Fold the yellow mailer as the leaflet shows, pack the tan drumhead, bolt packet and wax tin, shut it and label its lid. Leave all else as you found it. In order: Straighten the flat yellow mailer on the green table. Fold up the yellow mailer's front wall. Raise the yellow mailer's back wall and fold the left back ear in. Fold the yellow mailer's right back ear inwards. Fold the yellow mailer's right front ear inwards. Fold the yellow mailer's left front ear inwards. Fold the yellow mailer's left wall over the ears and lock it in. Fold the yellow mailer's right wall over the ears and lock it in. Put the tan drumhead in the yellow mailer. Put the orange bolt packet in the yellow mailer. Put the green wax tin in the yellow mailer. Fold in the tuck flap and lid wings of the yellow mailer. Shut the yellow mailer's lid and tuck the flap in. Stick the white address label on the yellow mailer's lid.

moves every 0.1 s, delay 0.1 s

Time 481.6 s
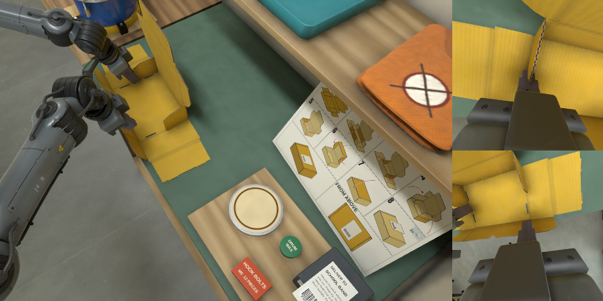C560 R435684373523593528548514413000e412619268 L428708438530594517550500414002e327625429

R471504466500499503500
R480513474499500503500
R494525487
R509538500
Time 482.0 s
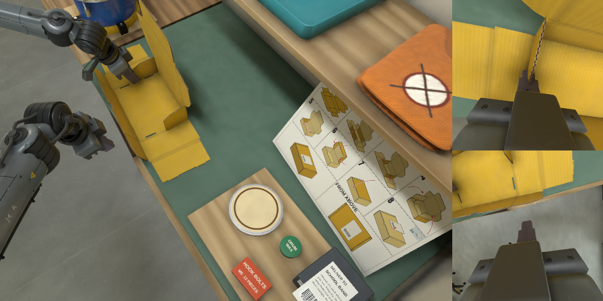C560 R426693362520594528548515414000e411615259 L428708438530594517550500414002e327625429

R518541508
R522536510e501511520
R525521509500500501500e504509518
R530501509499499502500
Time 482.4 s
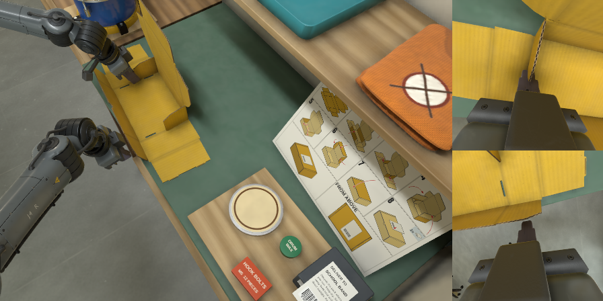C560 R435705366519594528548516414000e411619268 L428708438530594517550500414002e327625429

R529489512498499503500
R524486519498499504500
R516488527498499505500
R507490533497500504500
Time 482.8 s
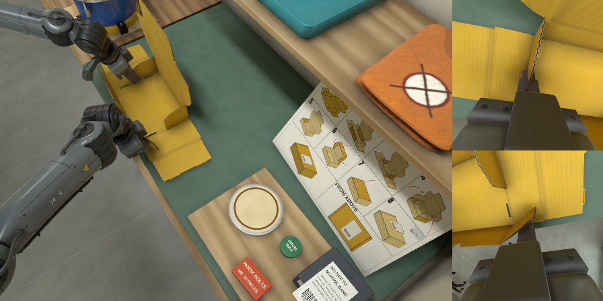C560 R445700374513596525549516414000e410624279 L428708438530594516550499414002e327625429

R497493533496500505500
R487497532495498508500
R478502527495498510500
R470507520495498510500
